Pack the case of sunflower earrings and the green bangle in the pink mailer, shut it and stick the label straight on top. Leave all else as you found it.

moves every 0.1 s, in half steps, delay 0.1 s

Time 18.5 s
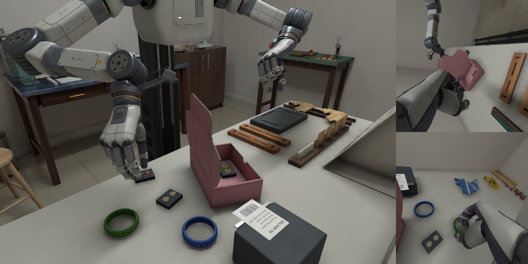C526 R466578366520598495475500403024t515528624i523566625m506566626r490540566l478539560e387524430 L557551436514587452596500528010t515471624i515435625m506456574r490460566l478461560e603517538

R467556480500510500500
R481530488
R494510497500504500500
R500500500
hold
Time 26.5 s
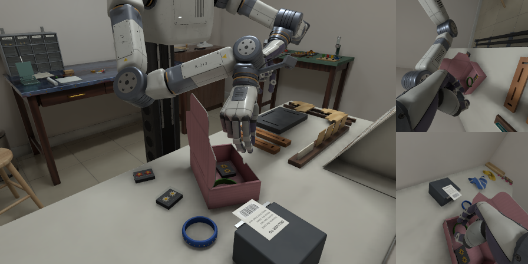C526 R531569384518598491449502414023t515528624i523565626m506566625r490540566l478539559e456548427 L547552434514587452596500528010t515471624i515435625m506456574r490460566l478461560e601518534

R491434413510516501500 L392506477
R471444406510518501500 L395508478
R463444401512518500500 L393508479500502500500
R458450409513520499500 L396508480
R446456416516524500500e495438452 L396508480498502501500
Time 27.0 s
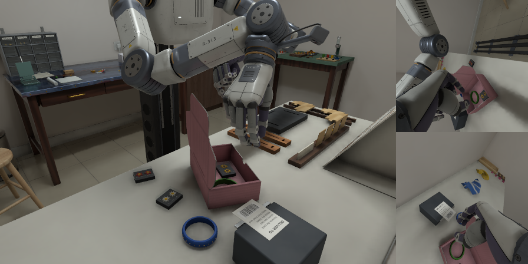C526 R527553361516599499437509423023t515528624i523565626m506566625r490540566l478539559e466535417 L520554428513587452596500526010t515471624i515435625m506456574r490460566l478461560e591524518

R444474444513524499500e455422434 L408506482
R446498483513524499500e425422435 L426504485500502500500
R450518513512522500500e423444455 L440504489
R455524526511518498500e437468474 L448504491
R459524529511516498500e444480484 L451504491
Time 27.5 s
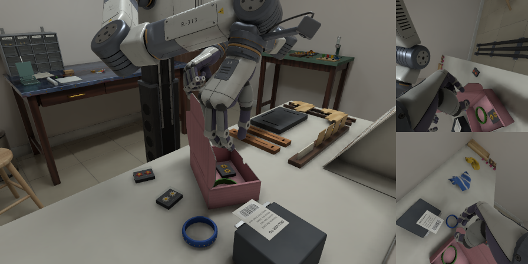C526 R514551354517598507423518439022t515528624i523565626m506566625r490540566l479539559e455519403 L500555424513587452597500525010t515471624i515435625m506456574r490460566l478461560e579527505

R461524528512516497500e450484490 L450502490
R472518519509510499500e469492495 L463502492
R486508508504504500500e487496498 L482502497
hold
R504500502
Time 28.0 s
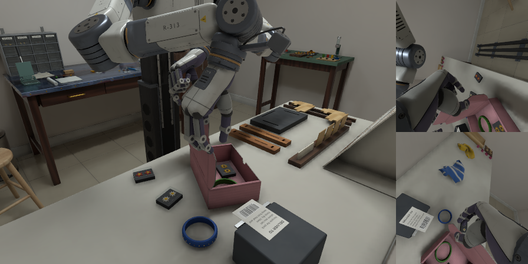C526 R507555359519597512418522448022t515528624i523565626m506566625r490540566l479539559e445515401 L491556422513587452597500525010t515471624i515435625m506456574r490460566l478461560e571529499

hold
R500504500 L499502498500502500500
R497516499e496496498 L500514496
R497526499e491492496 L500526493
R497530499500502500500 L503532494
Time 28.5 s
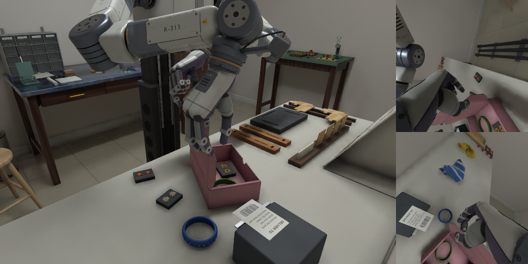C526 R507557359519597512418522448022t515528624i523565626m506566625r490540566l479539559e445515401 L491558422512587452597500524010t515471624i515435625m506456574r490460566l478461560e571529499

R498530501t500505500i501494500m500495500 L502530492t500495500i500504500
R497532502 L503530494500502500500
R498526501i500494500m500494500 L503524494t500495500
R498516501t500504500i500493500m500494500 L501514497t500496500i501504500
R500506500t500504500i500493500m500494500 Lt500496500i501504500
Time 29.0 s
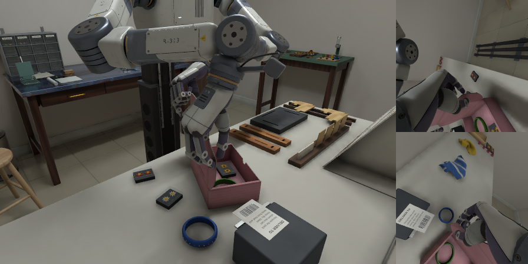C526 R507564359519597512417522448012t515533624i524559626m506560626r490540566l479539559e444517402 L492565420512587452597500524004t515466624i515439625m506456574r490460566l478461560e570531501

Rt500504500i500493499m500494500 Lt500496500i501504500
Rt500504500i500494499m500494500 L500500500t500496500i500504500
Rt500502499i499497499m500499499 Lt500496500i500504500
Rt501508497i498495498m499498498r500500499l500500499 Lt499496500i500504500
Rt501514495i497492497m499496497r500500497l501500497 Lt499496500i500505500
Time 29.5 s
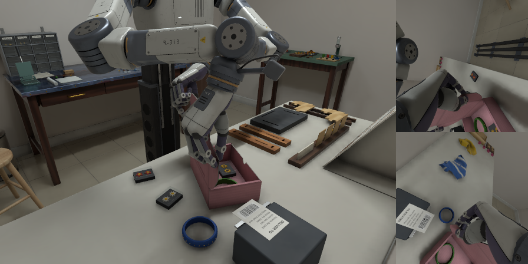C526 R507565359519597512417522448003t515535625i524553626m506553625r490540566l478539559e444517402 L492565420512587452597500523000t515461624i516445626m506456574r490460566l478461560e570532501

Rt502517494i498491496m499494497 Lt500499499i500502499
Ri498490496r500500497 Lt501493497i501508496m500500498r500500499l501500498
Ri498489496m500496498r500500497l501500498 Lt502487494i503515493m500500497r500500497
Rl500500498 Lt502483493i503515492m500500497l501500497
Rr500500497l500500498 Lm500500497r500500497
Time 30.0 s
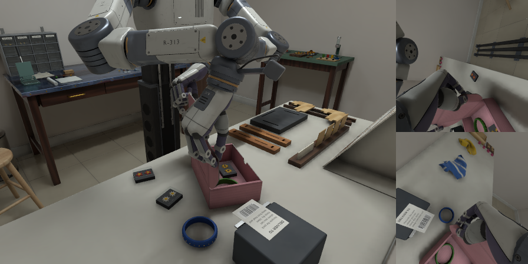C526 R507565359519597512417522449000t515538624i525552626m506550623r490540561l479539556e444517402 L492565420512587452597500524000t515459624i517447625m506456572r490460564l479461558e570532501

Ri497491496r500500497l500500498 Lm500500497r500500497l501500497
Lm500500497
R506500499502492499500r500501498l500501498 L499500498499504498500i503516494m500500497r500500497l500500498
R518500499503478498500 L496500493500514493500m500500497r500500497l500500498
R530500499505462497500 L495498487502524487500
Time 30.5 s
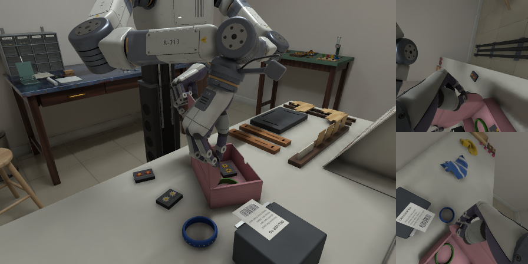C526 R507565359519597513419523446000t515538624i524552625m506550623r490541558l479540553e444517402 L492565419512586451598499522000t515458623i517447625m506456567r490460560l479461555e570531501

R537500499506450494500r499501499l500501499 L495498484501530486500t502485495i501516493m500500497r500499497l500499498e497454463
R539500500506444494500 L494500482502532483500e499442459
R537500504507444496500 L497500483502532483500e497440460
R535500508509442495500r500501499l500501499 L499498482502534483500m500499498r499499499l500499499
R531500510509442495500 L500500484502534483500
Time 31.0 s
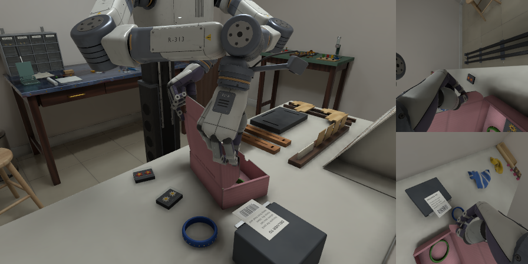C526 R517565360513596526451529418000t516538624i524552626m506550623r490542557l478541551e445515401 L490565415510586449599485495000t517458624i516446625m506456564r490459557l479460552e569520491

R528500512509444495500 L500500484502532483500
R525500515508444498500e498490497 L502500483500530484500r500498499l500499499
R522502517509444499500 L502502483497528483500
R520502518510444501500 L504502484495526484500t498487494i503518492
R519502521510442501500m500494497r500501499 L506502483494524482500
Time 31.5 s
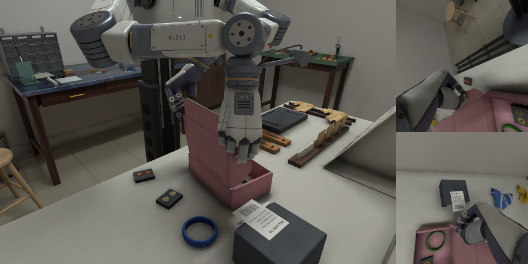C526 R523564363499593537497537407000t515538624i524551625m506552624r490542556l478542551e446513400 L490565411508584446590471469000t518458624i516446626m506455563r490457556l478458551e564513485

R519504521510442501500 L508504482494524482500
R516504519509444504500 L509506483496526481500
R515504517509444504500 L512506484497526483500t495483494i497515493
R510502517506444503500i498493498 L514506485498530485500
R504502519504444502500 L519506484498538489500
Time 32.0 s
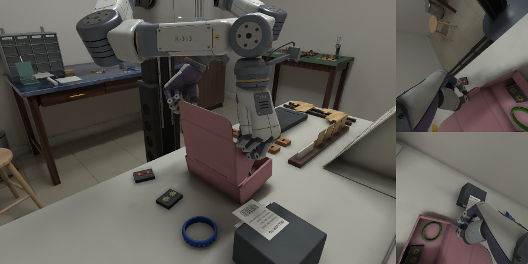C526 R526564368478590538541544420000t515537624i524551625m507552624r490543555l478542551e449513400 L492564408507581441576457451000t519461624i520448625m506455563r490457556l478458551e559509481

R497502523500442507500 L525506483500544493500
R493504527497444511500e494490497 L530506485500546496500
R494506525496458509500 L525506488501536497500
R495504512497478506500i498494497m499492496 L516504491
L506504494499504498500
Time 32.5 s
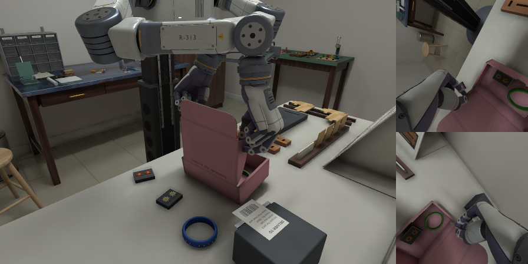C526 R525565373459589521569545444000t515537624i524551626m507553624r490543555l478542551e449511400 L497565405490581442553455428000t517460625i517447625m506455563r490457556l478458551e557508479

R496502500
hold
R498504501 L503504501
R506504510495502507500 L510506506495496503500
R516508519488500516500 L517510513490494506500
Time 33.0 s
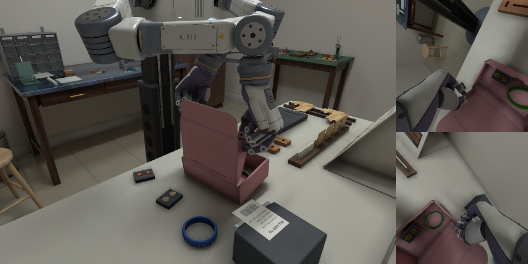C526 R525565373458589520570545444000t516537624i524551625m507553624r490543555l478542551e449511400 L497565405490580442552454428000t517460625i517447625m506455563r490457556l478458551e556508479

R526512529483498522500 L525514520485492511500e558522536
R530518531479498524500 L528518525485490514500e563526544
R528522532477498525500 L528522525483490515500e560532548
R526524529478498526500 L526524524483490515500e554538552
R525528527475500528500i498495498m498492496 L524528521482492517500e550542559
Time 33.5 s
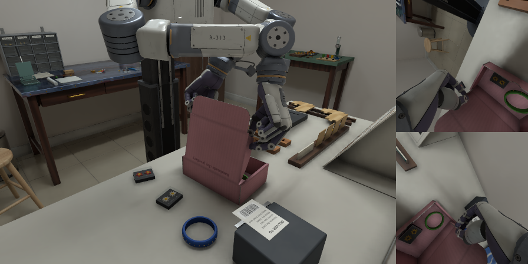C526 R531568380443582503564546438000t516537624i524551625m507552623r490543555l478542551e459512401 L502568410485571432562453437000t518460625i517447625m506455563r490457556l478458551e569513488

R524532525471500533500 L524530521480492521500
R522536526467500535500 L524534521478492522500
R520540523466502536500 L523538519477490525500
R518542519464502533500 L520540518478490526500
R516544516464504533500 L515542517479490528500
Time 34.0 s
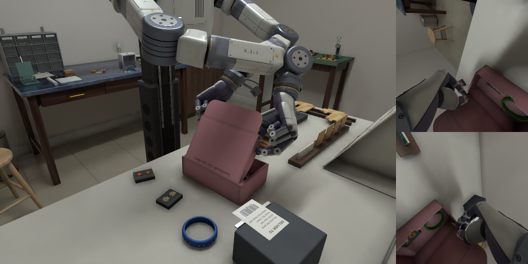C526 R537575385423561483551545427000t515537624i524551625m505552623r490543555l478542551e479514409 L507576415477555419575457449000t518460625i517446625m506455563r490457556l478458551e579526504

R514544513463506531500 L513540514479490528500
R513544511463506528500 L510540513481490527500t497483493
R508528507475504517500 L508526507487492517500
L504512502
R497502499498502501500
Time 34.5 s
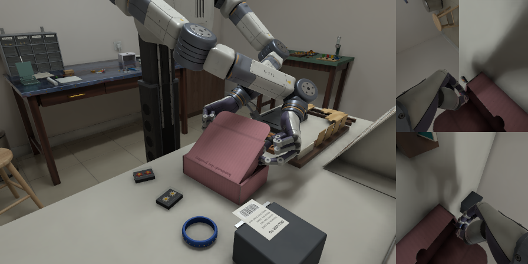C526 R540583388412537472541533415000t515537624i524551625m505552623r490543555l478542551e497521426 L509584418473537411586467460000t517460624i517446625m506455563r490457556l478458551e578541520

hold
hold
Rt501509497i499497499m500496498
R500500500t499500500i500499500m500499500
R501500502t500498500i500502500m500502500
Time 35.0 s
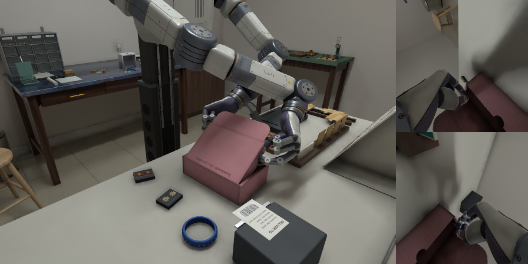C526 R539583388412537472541533415000t515536624i523551625m505552623r490543555l478542551e498521427 L509584418473537411586467460000t517460624i517446625m506455563r490457556l478458551e578541521

R505498504t500496500i500504500m500505500
R514490513t501492500i501512501m500511501r500499502l500499501 L502500499500498500500
R525480520501502497500t501499500i500507500m500504501
R533470525501508486500t500489500i500515499m500513501r500498506l501498505
R535464524504518472500t500480500i499525498m501522501r500499504l501499503
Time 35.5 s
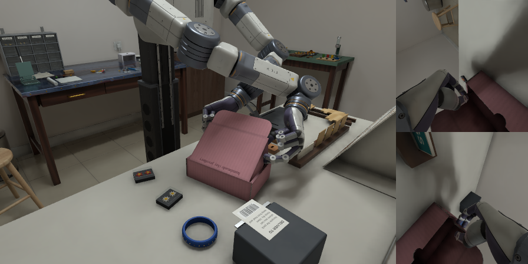C526 R543580391412539473540533415015t515530624i524561626m505560624r490542557l478541552e500520429 L509584417473537411586467461000t517459624i517447625m506455563r490457556l478458551e578541521

R535458524508526458500t500468500i499532499m501529501l501498506
R533456525509532448500i500526500m501523501r500500502e482474464
R535454528509536444500i500513500m500517500l500499504e473476462 Lt497484493
R532454528511536443500i500505501r500500502
R529452527512536445500r500500502
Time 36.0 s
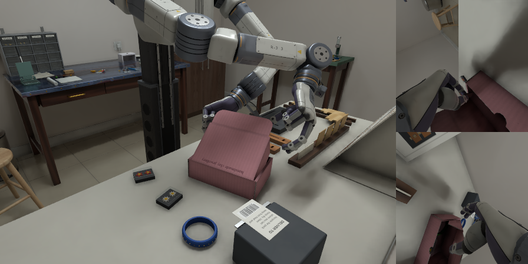C526 R553571399432573498529524407081t515498625i523595625m506593626r490541562l478539558e497514423 L509584418474537411586467461000t517459624i517447625m506455563r490457556l478458551e578541521

R520450523514538445500m500502500r500500502e457496462
R493442516520540451500r500500502e438482446
R460434503530542460500e415466429
R426442488533540469500r500499501e391460424
R406464478533540476500r500499501e376464434
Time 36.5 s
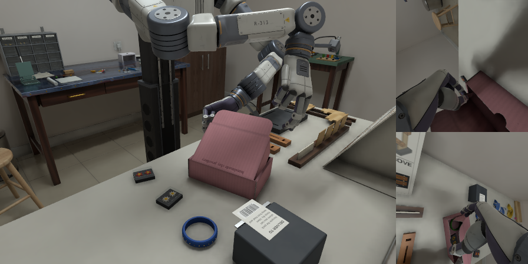C526 R553557404473592530507533406084t515497624i523597626m506596625r490541565l478539559e483511410 L509584418474537411586467461000t516459624i517447625m506455563r490457556l478458551e578541521

R399500473527542475500e366484449
R400534471520546475500e357514470
R403558469513546474500e359532489
R407566468508548474500
R413568470505546474500 L500504500497500502500
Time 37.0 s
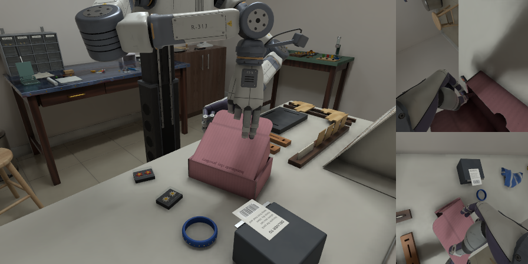C526 R529561398510587549483550415084t515497624i523597626m506596625r490540566l478539559e449510399 L509584418474537411586467461000t516459624i517447625m506455563r490457556l478458551e578541521

R414568471505546474500 L501508502495500503500
R420562475506542475500 L501510502496500505500
R430554479506538478500 L503506501496500505500
R445544481504530484500 L502504499
R461532485502522487500 L502502499
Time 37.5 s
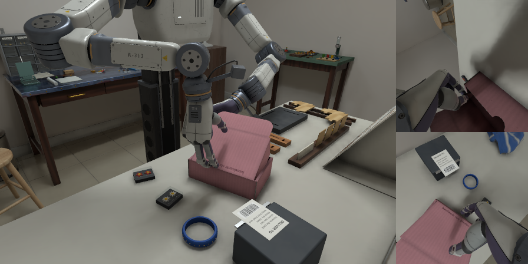C526 R511577391545578543464560428084t515497624i523597626m506596625r490540566l478539559e418514405 L509585418472533410587469462000t516459624i517447625m506455563r490457556l478458551e577544523

R480518493
hold
hold
hold
R519510501500504500500
R536520502502506499500
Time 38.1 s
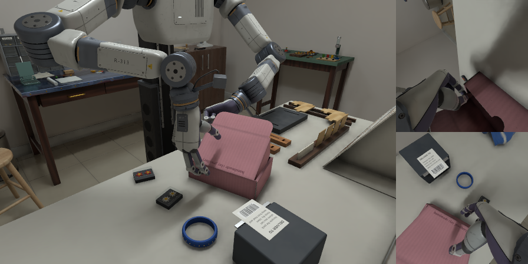C526 R507580389551576540462562431084t515497624i523597626m506596625r490540566l478539559e412514407 L510585418472533410587469462000t516459624i517447625m506455563r490457556l478458551e576544523

R545524506502508499500
R540522505500508500500
R526516505493504504500
R513508506486502508500
R505506509484500512500
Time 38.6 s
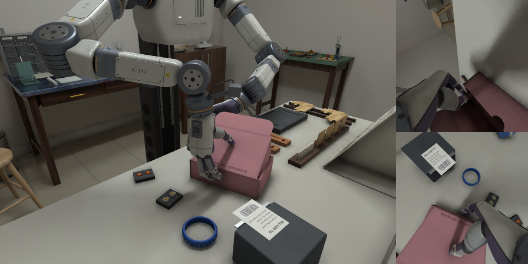C526 R516585390553577536458561433086t515495624i523597626m506596625r490540566l478539559e420520406 L510585418472533410587469462000t517459624i517447625m506455563r490457556l478458551e576544523

R503508510484500512500t500504501 Lt497488495i502512495
R504508507489500509500t500506501 Lt498496499i500504499
Rt499509502 L500496500t499501500i500499500
Rt499510502 Lt499504500i500497500
Rt499510502 L505496504t499506500i500496500
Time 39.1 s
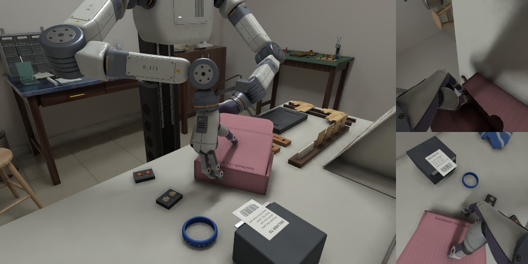C526 R517585391549583528455552427089t516492623i523597626m506596625r490540566l478539559e424521406 L510585418472533410587469462000t517459624i516445626m506455563r490457556l478458551e576544523

Rt499508501 L516490519t499512500i499490499m500501505r500502504l501502503
L525482532502496499500t499507500i499493499m500501504r500501504l500501503e535484528
Rt498505500 L524480537509484499500t499516500i498482498m500501508r500502507l501502506
Rt498503500 L517484537518472499500t499516500i499484500l500501504
R498502501497500502500t498501500 L506488534524462498500i499488501m500499504r500500504e518492519
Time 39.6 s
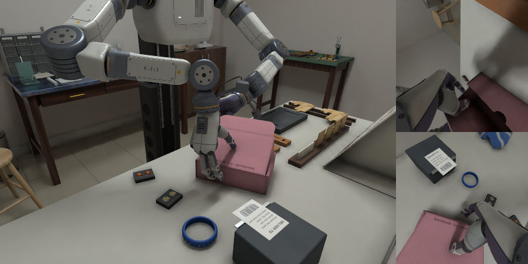C526 R517586391548583528454551427081t516501625i523597626m506596625r490540566l478539559e424521406 L514582423477535409588469465011t516471624i516434625m506456567r490458560l478460554e582541528

R498504501493500504500 L501492525526458497500i500496501m500500504r500500502l500500502e488522523
R502504503491500505500t498500500 L499494522529454497500r500500502e466544525
R503502505490500506500t498499500 L504492523532446495500l501500502e450552518
R503504505488498507500 L508490525536438498500e439554510
R504506507481498511500t499499500 L511484523537434504500r500501501
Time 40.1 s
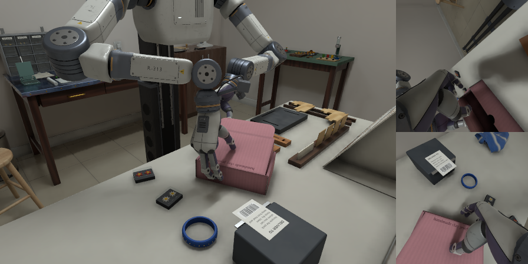C526 R517586392545586523452545425082t514500625i523597626m506596625r490540566l478539559e425522406 L516581431511556418596471493030t515485624i515422625m506457574r490459565l478460558e579546533

R507510508473500518500 L510478522538432510500
R509512511472500519500t499500500 L513472518536434518500
R508510509474500515500t500499499 L516466516533436525500
R503508505483500510500 L519462512532436530500
R501504502 L519462512530436531500
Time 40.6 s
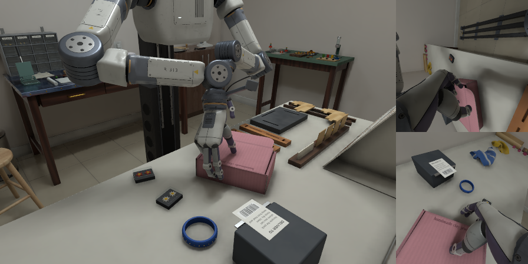C526 R518588393534594506449523417083t514499625i523597626m506596625r490540566l478539559e433525407 L520575438540581456589477539030t515485624i515422625m506457574r490460566l479460559e566554530

L518464511530438531500
L519466510528438532500e480500474
L521470509526436533500e510486478
L524478505520436535500e537476488
L524492498510436538500e542480508
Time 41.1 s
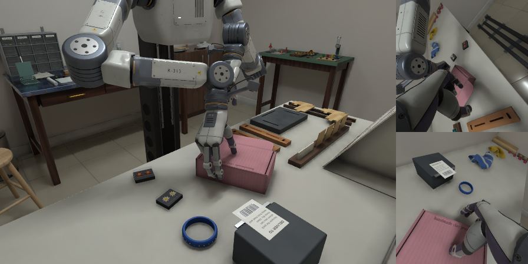C526 R518589393532595503448520417085t515497624i523597626m506596625r490540566l478539559e434526407 L525567442526597498561485578030t515485624i515422625m506457574r490460566l479460559e561554524

Rt501500501 L524506490502436538500e518504531
L522516487493436539500e501518546
Rt501501501 L519522484488436539500e491524556
L520524483485436539500e476530558
L520526483485434539500e459536556
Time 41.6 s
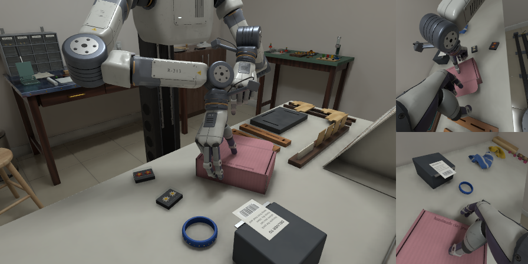C526 R518589393532595503448520417085t515497625i523597626m506596625r490540566l478539559e434526407 L529568440490599504513498599030t515485624i515422625m506457574r490460566l479460559e565555532

L520528486486434536500e465530555
L517526485486436536500e457526550
L517528485486436536500e455524547
L515526486486440536500e468516537
L514522487489450529500e481510527
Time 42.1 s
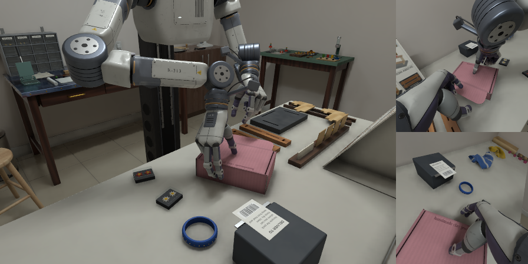C526 R518589393532595503448520417084t515497625i523597626m506596625r490540566l478539559e434526407 L533575435462590477456504590030t515485624i515422625m506457574r490460566l479460559e555562545

Rt500501500 L510518489491460524500e487506517
L504510495495478512500e492504509
L502504499498492504500e498500504
L500500500
Rt500501500
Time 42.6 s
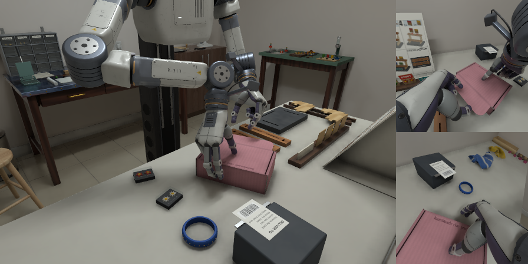C526 R518589393532595503448520417084t515497625i523597626m506596625r490540566l478539559e434526407 L535578433457581460432500573030t515485624i515422625m506457574r490460566l479460559e552564549

hold
R503502501500498500500t500512500i500490500m500489500 L496504500505498497500e502500492
R505502504502494499500 L488510500509494492500e506498483
R506502503503492498500i500491499m500495500 L482516501514490487500e499498475
R505504501505490497500t500506500i500498499m500497500 L479522500516488484500
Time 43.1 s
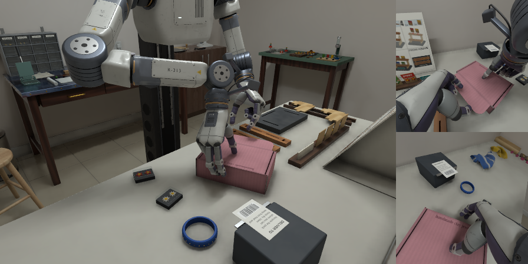C526 R519588394533594505451521416070t515502624i523588626m506587625r490540566l478539559e434526407 L533579433461584462430500571030t515485624i515422625m506457574r490460566l479460559e552564548

R505504501505490497500t500506500i501498500m500498500 L481522499516488484500
R505502504505490497500t500503500m500498500 L484518500514490487500
R505502504503492498500t500509500i500495500m500496499r500500499l501500499 L488518500509494492500
Rt500515500i499492500m500493499r500500497l501501497 L494524501
R503502501502498499500t500516500m500492499 L498530501502498499500
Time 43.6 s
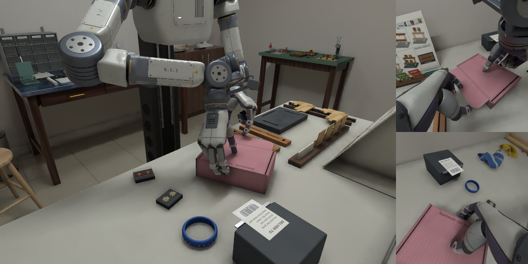C526 R520588395535593511458526413061t516507624i524583625m506584625r490540565l479539559e432525407 L530585433473591469424500565030t515485624i515422625m506457574r490460566l479460559e547564542

Rt499501500i500503500m500502500r500500501l500500502 L502536499
R499504498503500501500i501505500m500504501l500500502 L501542497
R499504498503500501500t499497500i501506500m501505501 L499546498
R499502498502500499500t498497500i500502500m500502501l500500501 L500548500e502500508
R500502500502500499500 L500546500
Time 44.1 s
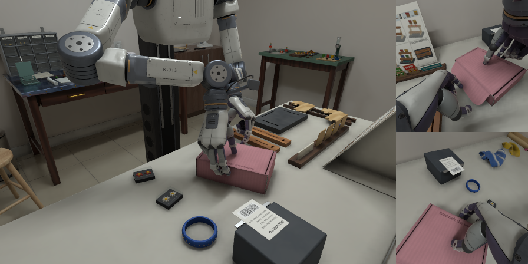C526 R520588395535593514459529414061t516510625i524586626m506586626r490540565l479539559e432525406 L530594433474591469424500565030t515485624i515422625m506457574r490460566l479460559e545565544

R499500498507500496500m500499500 L500530500i500499500
R500496496515500494500m500498499 L499502498
R496496493520500491500 L498480497
R497496490525500488500t500501500 L496470493
R495496491529500486500 L495468491
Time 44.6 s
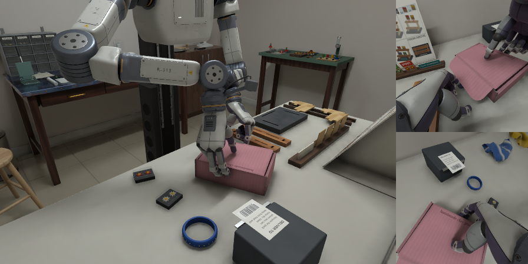C526 R520588394540589524460540417063t514508625i524585626m506587625r490540566l479539560e429524406 L530597433474591469424500564030t515485624i515422625m506457574r490460566l479460559e545565544

R497494490529500486500i500499500m500497500 L496468489
R498496492527500487500 L494470485
R498498492523500489500m500496500 L492472482i501500501
R498498497520500491500m500495500 L487476478
R499500498518498492500e492492498 L487480473
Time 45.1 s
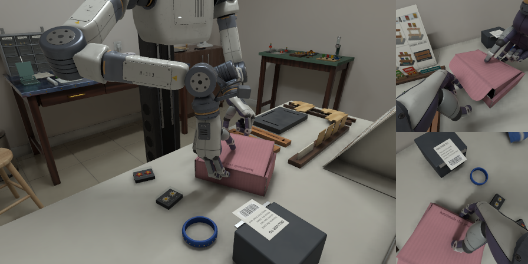C526 R519586392549576543466562429063t515509625i524585626m507587625r490540566l479539560e423522406 L528589430474591469423500564031t515485624i514421626m506457574r490460566l479460559e545565540

R499500498512500493500m500494500 L487484473
R499500498509500495500t500501500m500497500 L486488471
Rt501506500i500498500r500500499l500500499 L488490475i502500500
R501504502503500501500t501509500i500497500m500497500r500500497l500500497
hold
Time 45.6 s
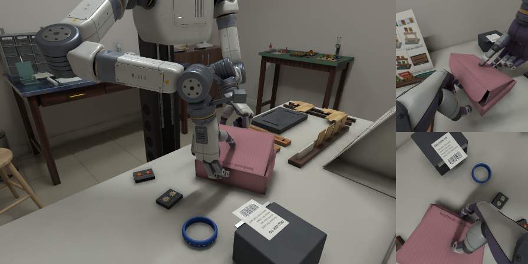C526 R519585392553569549469570435063t515507624i524584626m507586625r490540565l479539559e421520406 L525586424474591469423499564030t515485624i515422626m506457574r490460566l479460559e542564533

Rr500500497 L498498497i502499499
Rt500509500i500498500m500496499r500500497l501501498
Rt500507500i500499500m500497500l501501498 L497496495
R501506506495500503500t500505500r500501498 L495496491
R503508510486500508500t500504500i500501500m499499500 L493494488
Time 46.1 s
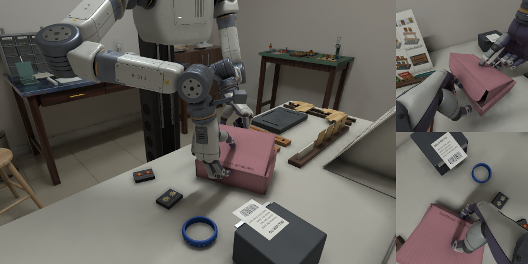C526 R519585391553569550469570436060t515509625i524582626m507585625r490540561l479540555e422520406 L525587424474591469423499564030t515485624i515422625m506457574r490460566l479460559e542564533

R506510518470498515500t500503500r499501501l500500501 L493494488
R509512520458498522500t500502500
R508512518466500517500r500500502l500499502 Li502498501
Rt499500500i500502500r500500502l500500502
Rt499499500r500500502l500500502 Li504498501
